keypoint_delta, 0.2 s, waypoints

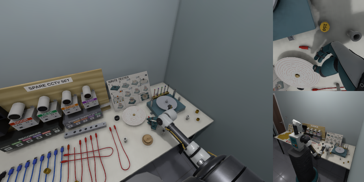R 98 680 476, -80 40 45, 38 91 -14, 14, tips 15 33 124, 24 61 126, 6 61 125, -10 40 66, -21 39 60. Base. Camera 738, 0 62 78, 100 0 0

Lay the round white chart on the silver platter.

R491519494506493513498486512t500500500i500500500m500499500r500500500l500500500 B500500500
